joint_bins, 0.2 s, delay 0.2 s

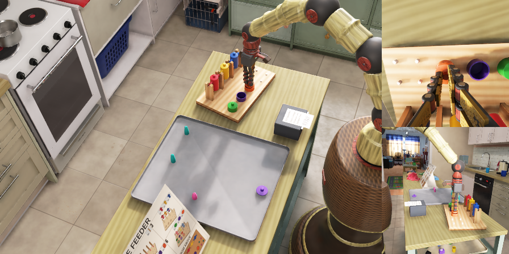R joints 46 32 31 74 0 43 -15, 483 -474 80, 0 0 -100, 53 85 0, 10. Torso joints 249. Base. Camera 557 1012 1580, 9 -63 -77, -100 -6 -7

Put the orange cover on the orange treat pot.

128 129 129 127 128 127 128 13 128 128 128 128
